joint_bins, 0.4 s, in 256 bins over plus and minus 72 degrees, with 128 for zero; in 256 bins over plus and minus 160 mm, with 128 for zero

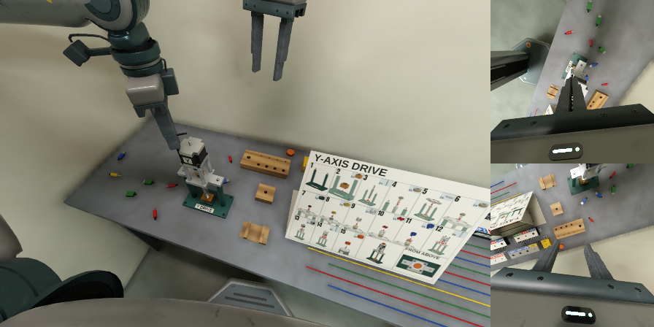R joints 131 3 -120 71 -42 83 89, 625 32 1187, -1 0 -100, 57 82 0, 60. L joints 127 50 -103 132 -63 87 13, 416 227 1099, 0 0 -100, 91 42 0, 3. Torso joints 676. Base. Head 9 50. Camera 132 13 1397, 63 10 -77, 15 -99 0

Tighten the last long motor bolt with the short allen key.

128 128 128 128 128 128 128 120 118 128 140 128 126 135 47 1 128 128 128 128 128 128
